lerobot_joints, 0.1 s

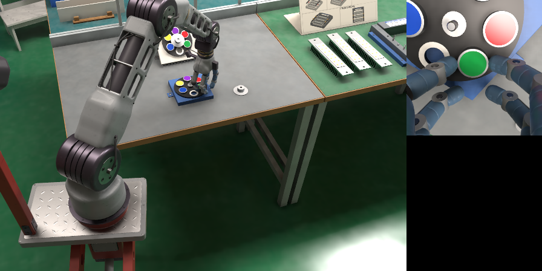R joints 33 47 85 0 49 5, 838 -351 39, 0 0 -100, 79 -62 0, 31, tips 18 -25 147, 18 23 147, -18 20 146, -18 -20 146. Torso joints 366. Base. Camera -435 -231 1084, 69 -6 -72, -8 -100 1
{"j1.pos": 32.9, "j2.pos": 46.5, "j3.pos": 84.8, "j4.pos": -0.4, "j5.pos": 48.7, "j6.pos": 5.5, "grip.pos": 25, "thumb_x.pos": 18.4, "thumb_y.pos": -24.6, "thumb_z.pos": 146.7, "index_x.pos": 18.4, "index_y.pos": 22.9, "index_z.pos": 146.6, "middle_x.pos": -18.4, "middle_y.pos": 20.1, "middle_z.pos": 145.6, "ring_x.pos": -18.4, "ring_y.pos": -19.9, "ring_z.pos": 145.9, "t1.pos": 365.6, "forward.pos": 0.0, "left.pos": 0.0, "turn_left.pos": 0.0}

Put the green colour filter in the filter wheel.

{"j1.pos": 32.9, "j2.pos": 46.5, "j3.pos": 84.8, "j4.pos": -0.4, "j5.pos": 48.7, "j6.pos": 5.5, "grip.pos": 29, "thumb_x.pos": 18.4, "thumb_y.pos": -28.6, "thumb_z.pos": 145.7, "index_x.pos": 18.4, "index_y.pos": 26.9, "index_z.pos": 146.6, "middle_x.pos": -18.4, "middle_y.pos": 24.1, "middle_z.pos": 145.6, "ring_x.pos": -18.4, "ring_y.pos": -23.9, "ring_z.pos": 145.9, "t1.pos": 365.6, "forward.pos": -0.2, "left.pos": 0.0, "turn_left.pos": 0.0}
